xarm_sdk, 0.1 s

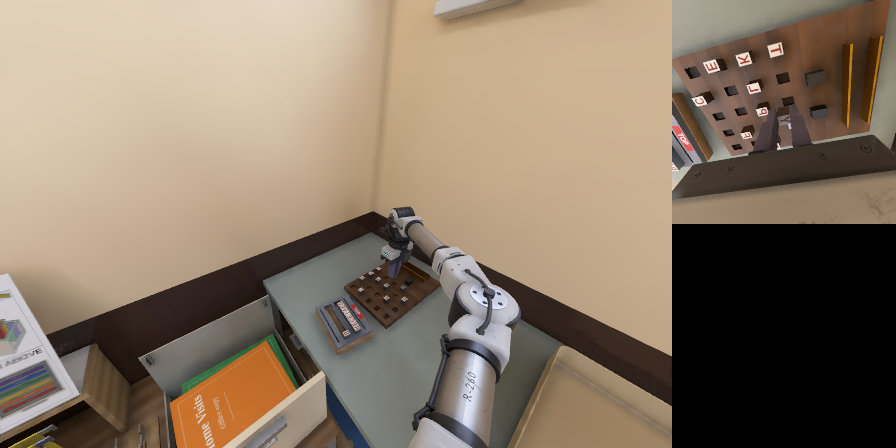R 908 53 875, 1 -1 -100, 84 -54 1, 17. Base. Camera 255 32 1425, 82 30 -49, 35 -94 0
arm.set_servo_cartesian([908.2, 53.4, 875.1, 179.3, -0.1, 57.6])
arm.set_gripper_position(131)
base.move(0.0, 0.0, 0.0)

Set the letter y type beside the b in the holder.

arm.set_servo_cartesian([870.6, 68.2, 893.1, 179.3, -0.1, 56.6])
arm.set_gripper_position(0)
base.move(0.1, 0.0, 0.0)
